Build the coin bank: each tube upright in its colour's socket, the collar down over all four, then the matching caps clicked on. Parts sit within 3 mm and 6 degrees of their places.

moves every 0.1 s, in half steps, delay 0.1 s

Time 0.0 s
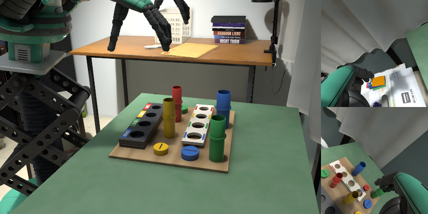C524 R490535417500600500600500504096t515488623i521606624m504606625r487607622l472604602e382481408 L509538518499600499400499497096t515512623i521394624m504394625r487393622l472396602e469507600

hold
B500500495
B501500481
B502500463
R499500498 B502499447
B502499438
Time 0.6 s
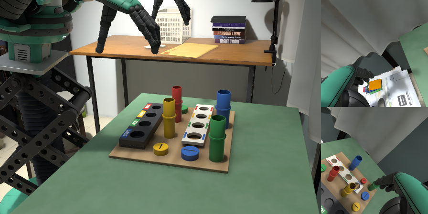C524 R483535410500600499600500497096t515488623i521606624m504606625r487607622l472604602e376481408 L508538509499600499400499504096t515512623i521394624m504394625r487393622l472396602e473507596

B502499435
B503500439
L500498503 B502500450
B501500466
B500499484
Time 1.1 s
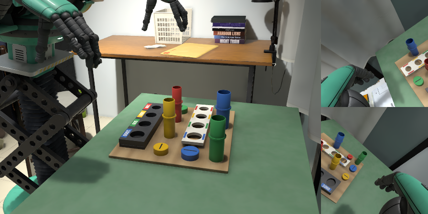C524 R456535391500600500597500475096t515488623i521606624m504606625r487607622l472604602e350481413 L503538482499600500403499526096t515512623i521394624m504394625r487393622l472396602e488507572

hold
hold
hold
hold
hold
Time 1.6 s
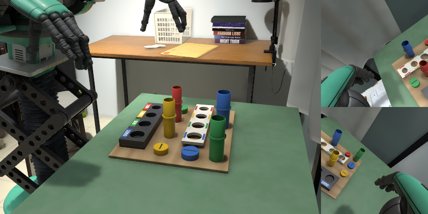C524 R455535390500600500597500474096t515488623i521606624m504606625r487607622l472604602e349481413 L502538481499600500404499526096t515512623i521394624m504394625r487393622l472396602e488507572

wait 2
Ri501500500r500494501l500499500
Ri502500500m501500500r500467498l502482507
Rm502500500r502438474l505451500
Ri502500500m502500500r502445453l507438474
Rr503469452l505456455
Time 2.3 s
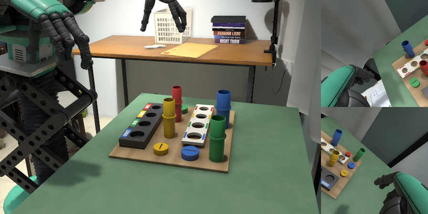C524 R455535390500600500597500474096t515488623i523605624m505606625r487556609l474568608e349481413 L502538481499600500404499526096t515512623i521394624m504394625r487393622l472396602e488507572

Rl503484459
Rr500499491l500499480
Rr500500498
R506500505t500505501i500492501m500495500r500501496l501501497 L501500509
R521500512500502500500t500510501i500486501m500489500l501501498 L507500527
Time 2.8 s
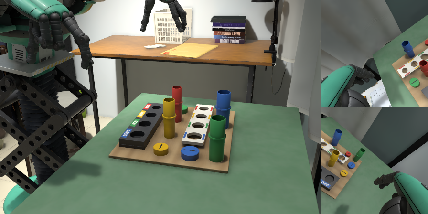C524 R455535390500600500597500474096t515488623i524605624m506606625r490539570l478538561e349481413 L502538481499600500404499526096t515512623i521394624m504394625r487393622l472396602e488507572

R539508524t500511501i500486500m500488500 L513498549
R556518534500504500500t500513500i500489500m500488500 L519498570
R566528541500506500500t500512500i500488500m500488500 L522500585
R572536542500506500500t500513500i500494500m500488500 L526500595e484506595
R569538541499506498500t500506500i500495500m500489500e568532461 L525500593e478504592
